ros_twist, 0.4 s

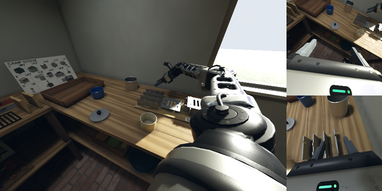R 438 -675 893, 72 20 -66, 27 -96 0, 59. L 342 99 1109, 49 -62 -61, -80 -59 -5, 110. Base. Head -51 33. Camera 96 -70 1216, 53 -66 -54, -78 -62 0

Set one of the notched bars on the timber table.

right_twist: {linear: {x: 0.000, y: 0.001, z: -0.052}, angular: {x: 0.00, y: 0.00, z: -0.01}}
right_gripper: {position: 0.034}
left_twist: {linear: {x: 0.000, y: 0.000, z: 0.000}, angular: {x: 0.00, y: 0.00, z: 0.00}}
left_gripper: {position: 0.110}
cmd_vel: {linear: {x: 0.000, y: 0.000}, angular: {z: 0.000}}
head: {pan: 0.00, tilt: 0.00}
